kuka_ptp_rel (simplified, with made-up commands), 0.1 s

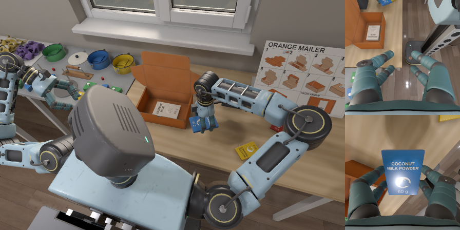R joints 115 41 -109 114 -74 81 39, 414 -125 119, -1 -1 -100, -86 -50 1, 69, tips 19 -41 131, 19 44 131, -19 44 131, -19 -42 131. L joints 140 111 -103 112 -43 114 -150, 275 365 270, 0 -70 -71, -100 -1 0, 35, tips 18 25 131, 19 -25 130, -19 -26 131, -19 26 131. Torso joints 612. Base. Camera -52 -188 821, 54 23 -81, 30 -95 -7

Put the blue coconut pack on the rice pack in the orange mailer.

R: PTP_REL {A1 -0.71, A2 -5.09, A3 0.17, A4 -5.21, A5 1.14, A6 -0.03, A7 3.54}
R: GRIP(54.0)
L: GRIP(34.9)
